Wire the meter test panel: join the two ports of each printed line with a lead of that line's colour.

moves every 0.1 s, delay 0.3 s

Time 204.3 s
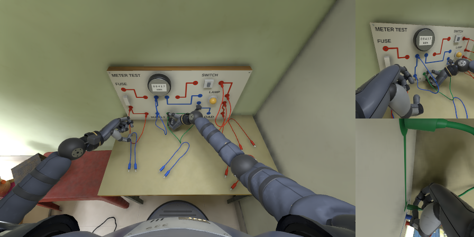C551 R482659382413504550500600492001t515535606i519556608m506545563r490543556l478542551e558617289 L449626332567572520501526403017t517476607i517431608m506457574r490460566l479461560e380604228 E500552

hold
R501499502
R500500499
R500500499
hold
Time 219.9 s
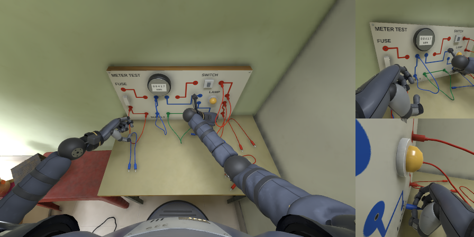C551 R549661380518584551598487487001t516535606i521556608m506545563r490543557l478542551e552617288 L449626332567572520501526403017t517476607i517431608m506457574r490460566l479461560e380604227 E500552

R500498507
R500498508
R500499509
R500499508e500493508
Re502495506
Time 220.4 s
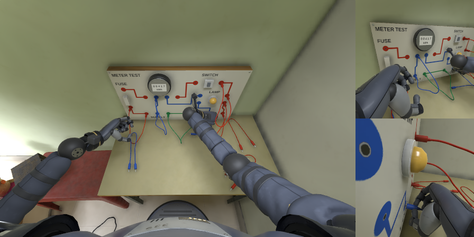C551 R548661381518584551598487487001t516535606i519556608m506545563r490543556l478542551e551616290 L449626332567572520501526403017t517476607i517431608m506457574r490460566l479461560e380604228 E500552

hold
hold
hold
R500500502
R500500499
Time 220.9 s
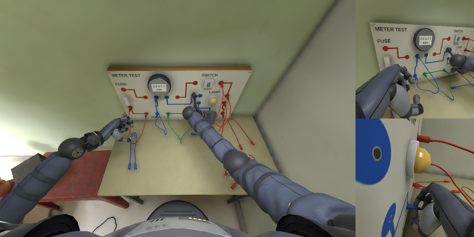C551 R548660383518584551598487487001t516535606i519556608m506545563r490543556l478542551e551615291 L449626332567572520501526403017t517476607i517431608m506457574r490460566l479461560e380604228 E500552

R500500499
R500500499
hold
hold
Rt502509495i502491495
R500500500t499500500i500499500
